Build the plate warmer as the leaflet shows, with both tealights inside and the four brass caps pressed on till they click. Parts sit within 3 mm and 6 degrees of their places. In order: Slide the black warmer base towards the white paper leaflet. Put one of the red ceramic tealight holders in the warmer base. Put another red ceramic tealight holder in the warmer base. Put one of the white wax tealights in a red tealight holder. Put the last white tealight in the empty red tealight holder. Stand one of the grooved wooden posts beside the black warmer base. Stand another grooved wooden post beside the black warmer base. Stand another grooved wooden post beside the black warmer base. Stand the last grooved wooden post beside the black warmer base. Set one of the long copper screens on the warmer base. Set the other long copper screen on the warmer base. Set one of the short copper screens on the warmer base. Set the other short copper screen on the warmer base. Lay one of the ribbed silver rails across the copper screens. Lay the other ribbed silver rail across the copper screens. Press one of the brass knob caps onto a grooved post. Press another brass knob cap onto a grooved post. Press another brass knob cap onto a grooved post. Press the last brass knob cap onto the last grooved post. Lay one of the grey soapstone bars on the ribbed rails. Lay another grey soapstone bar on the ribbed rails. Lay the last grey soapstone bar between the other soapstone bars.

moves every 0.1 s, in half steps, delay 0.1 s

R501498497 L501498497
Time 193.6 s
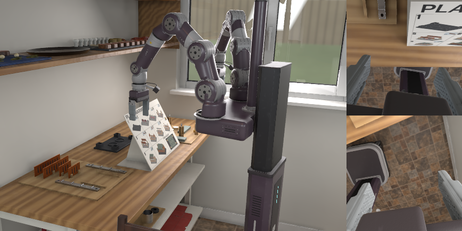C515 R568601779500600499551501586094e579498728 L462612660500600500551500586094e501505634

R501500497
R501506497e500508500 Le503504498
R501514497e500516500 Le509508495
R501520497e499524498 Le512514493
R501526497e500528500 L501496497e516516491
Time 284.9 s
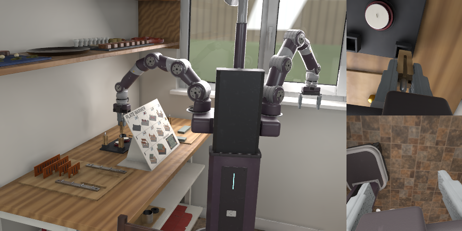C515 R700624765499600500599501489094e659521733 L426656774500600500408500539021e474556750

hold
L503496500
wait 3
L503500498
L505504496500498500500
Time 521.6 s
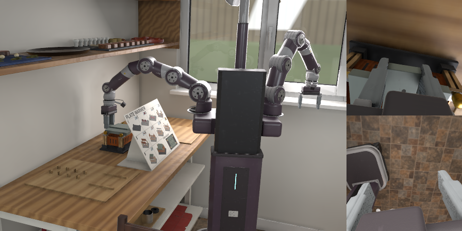C515 R701623766499600500600501491094e660522734 L409654756500600496539504592046e466561741

hold
hold
L502498499
L502500496
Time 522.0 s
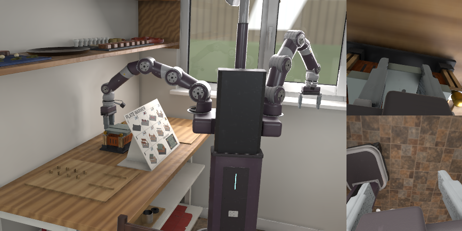C515 R701624766499600500600501491094e660522734 L409654756501600499538500592046e466561740

hold
hold
L502500499500500500510
hold
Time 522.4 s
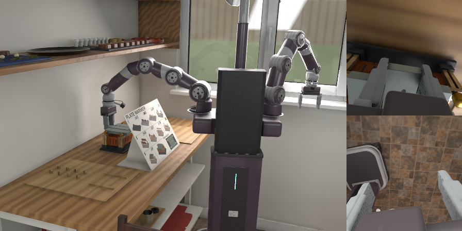C515 R701624766499600500600501491094e660522734 L409655755501600500538500593046e465561739

L502498499
L491496501500500503500
L477494509502500506500
L472492513503500508500
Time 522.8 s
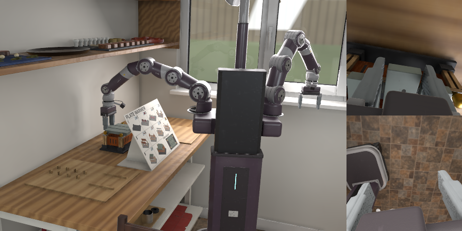C515 R701624766499600500600501491094e660522734 L409655755501600500538500593056e465562739

L474494511504500509500
L480494507
L492496503501500504500
L500496500
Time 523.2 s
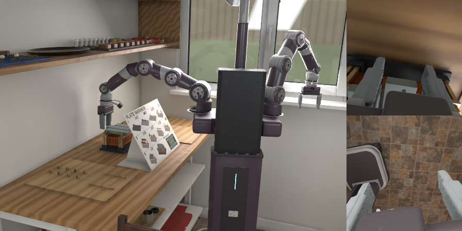C515 R701624766499600500600501491094e660522734 L403654758495600502538500593056e464564740

L502498499500500500464
hold
L502498499
hold
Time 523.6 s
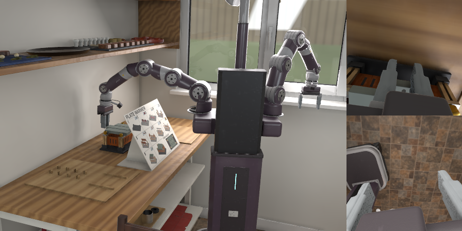C515 R701624766499600500600501491094e660522734 L403654758495600502538501593023e464564740

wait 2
L503498498
L508498497499500498500
L512498496
L514498495499500496500
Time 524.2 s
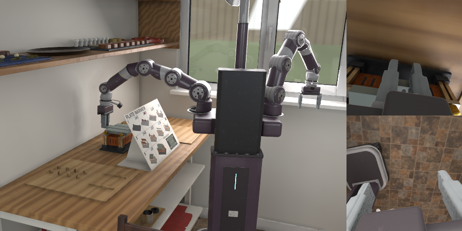C515 R701624766499600500600501491094e660522734 L403654758495600501538501593020e464564740

L513496493499500496500
L514496492499500496500
L515498494499500496500
L515498494499500496500
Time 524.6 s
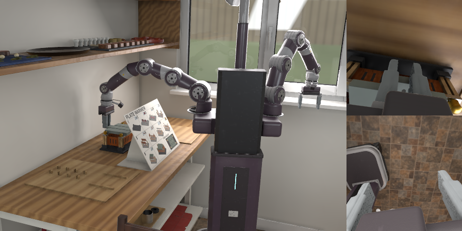C515 R701624766499600500600501491094e660522734 L406654757498600501538500593020e465563740

L514498495
L513498493
L514498495
L515498494
